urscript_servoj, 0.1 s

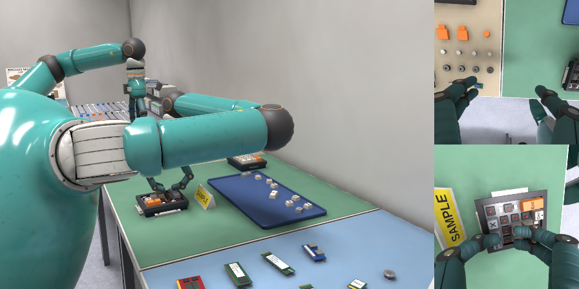R joints 110 56 -67 124 102 -89 -57, 365 -62 38, -14 7 -99, -86 48 16, 19, tips 0 -18 129, 12 18 130, -12 17 130. L joints 129 75 -73 108 -69 99 -49, 473 186 172, 1 0 -100, -41 -91 0, 97, tips 0 58 145, 12 -57 146, -12 -57 147. Torso joints 343. Base. Camera -238 -799 417, 71 65 -26, 67 -74 -3
servoj([1.9255, 0.9747, -1.1661, 2.1720, 1.7729, -1.5535, -1.0031]) # right
rq_move(217) # right
set_thumb([0.000, -0.018, 0.129]) # right
set_index([0.012, 0.018, 0.130]) # right
set_middle([-0.012, 0.017, 0.130]) # right
servoj([2.2601, 1.3057, -1.2746, 1.8936, -1.2022, 1.7217, -0.8601]) # left
rq_move(58) # left
set_thumb([0.000, 0.058, 0.145]) # left
set_index([0.012, -0.057, 0.146]) # left
set_middle([-0.012, -0.057, 0.147]) # left
set_torso([0.343])
set_base([0.000, 0.000, 0.0000])

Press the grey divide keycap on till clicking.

servoj([1.8986, 0.9676, -1.1828, 2.1765, 1.7414, -1.5385, -1.0044]) # right
rq_move(216) # right
set_thumb([0.000, -0.019, 0.130]) # right
servoj([2.2599, 1.3040, -1.2752, 1.8908, -1.2030, 1.7222, -0.8612]) # left
rq_move(57) # left
set_thumb([0.000, 0.058, 0.146]) # left
set_base([0.000, 0.000, -0.0001])
